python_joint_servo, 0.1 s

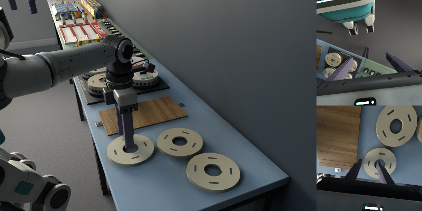R joints 96 123 -103 123 -97 85 33, 199 -526 13, 0 0 -100, -53 -85 0, 58. L joints 125 30 -86 109 -54 100 -97, 328 89 285, 0 0 -100, 0 100 0, 128. Torso joints 303. Base. Camera -248 -979 483, 69 52 -51, 59 -81 -2
right.servo_j([1.676, 2.142, -1.798, 2.149, -1.692, 1.489, 0.574])
right.gripper.move(0.058)
left.servo_j([2.188, 0.525, -1.501, 1.900, -0.934, 1.737, -1.691])
left.gripper.move(0.128)
torso.move(0.303)
base.move(0.000, 0.000, 0.000)

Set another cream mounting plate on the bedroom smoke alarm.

right.servo_j([1.672, 2.142, -1.811, 2.146, -1.700, 1.472, 0.573])
